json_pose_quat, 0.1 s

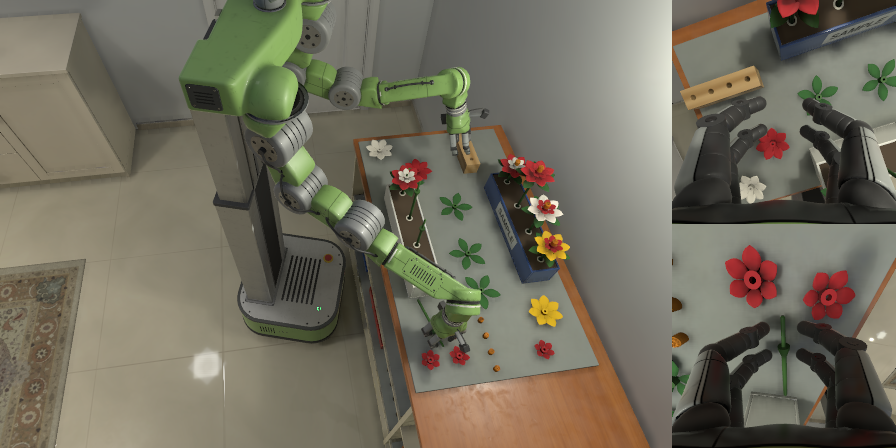R 554 -398 43, 0 0 -100, -86 -51 1, 30, tips 18 -23 146, 18 23 147, -18 22 146, -18 -23 146. L 566 183 216, 34 -1 -94, -4 -100 0, 40, tips 18 28 147, 18 -28 147, -18 -28 147, -18 28 147. Base. Camera 301 -872 1314, -7 53 -85, 99 16 2
{"right": {"position": [0.554, -0.398, 0.043], "rotation": [0.003, 0.869, -0.496, -0.001], "gripper": 0.030, "thumb": [0.018, -0.023, 0.146], "index": [0.018, 0.023, 0.147], "middle": [-0.018, 0.022, 0.146], "ring": [-0.018, -0.023, 0.146]}, "left": {"position": [0.566, 0.183, 0.216], "rotation": [0.001, 0.984, -0.019, 0.174], "gripper": 0.040, "thumb": [0.018, 0.028, 0.147], "index": [0.018, -0.028, 0.147], "middle": [-0.018, -0.028, 0.147], "ring": [-0.018, 0.028, 0.147]}, "base": [0.000, 0.000, 0.000]}

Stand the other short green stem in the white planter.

{"right": {"position": [0.555, -0.397, 0.036], "rotation": [-0.002, 0.869, -0.496, 0.002], "gripper": 0.019, "thumb": [0.018, -0.018, 0.145], "index": [0.018, 0.014, 0.145], "middle": [-0.018, 0.014, 0.144], "ring": [-0.018, -0.015, 0.144]}, "left": {"position": [0.566, 0.183, 0.215], "gripper": 0.039, "ring": [-0.018, 0.028, 0.146]}}
